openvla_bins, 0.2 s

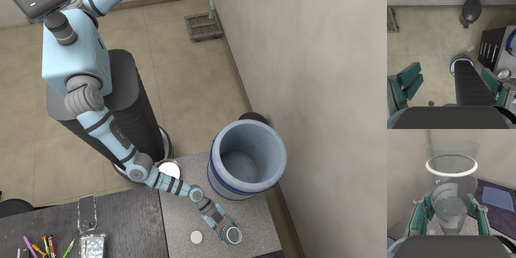R 156 430 912, 64 76 7, -72 63 -29, 66. L 62 -537 1009, 0 38 92, 22 90 -37, 120. Camera 2002, 0 -38 -92

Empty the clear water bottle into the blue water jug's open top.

137 112 100 114 122 122 128 128 128 128 128 128 128 255
